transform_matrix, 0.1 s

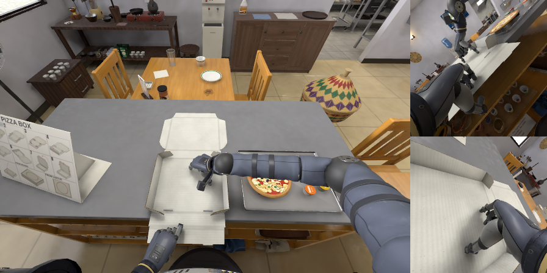R 459 40 14, 1 1 -100, 62 79 1, 68, tips 16 -11 123, 15 100 125, 6 43 74, -10 40 66, -21 39 60. L 218 108 -11, 36 -16 -92, -84 36 -39, 28, tips 16 -17 107, 16 -77 108, 6 -44 75, -10 -40 66, -22 -39 59. Base. Camera 124 3 680, 64 2 -77, 4 -100 0
right matrix: -0.788 0.615 0.008 0.459 0.615 0.788 0.008 0.040 -0.002 0.011 -1.000 0.014; gripper: 0.068; thumb: 0.016 -0.011 0.123; index: 0.015 0.100 0.125; middle: 0.006 0.043 0.074; ring: -0.010 0.040 0.066; little: -0.021 0.039 0.060
left matrix: -0.395 -0.845 0.361 0.218 -0.919 0.362 -0.157 0.108 0.002 -0.394 -0.919 -0.011; gripper: 0.028; thumb: 0.016 -0.017 0.107; index: 0.016 -0.077 0.108; middle: 0.006 -0.044 0.075; ring: -0.010 -0.040 0.066; little: -0.022 -0.039 0.059
base: 0.000 0.000 0.000

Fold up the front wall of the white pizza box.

right matrix: -0.783 0.622 0.005 0.458 0.622 0.783 0.002 0.036 -0.002 0.004 -1.000 0.002; gripper: 0.053; thumb: 0.019 -0.008 0.123; index: 0.015 0.091 0.127
left matrix: -0.395 -0.847 0.356 0.239 -0.919 0.364 -0.153 0.109 0.000 -0.388 -0.922 -0.012; gripper: 0.029; middle: 0.006 -0.044 0.074; ring: -0.010 -0.040 0.067; little: -0.021 -0.039 0.059
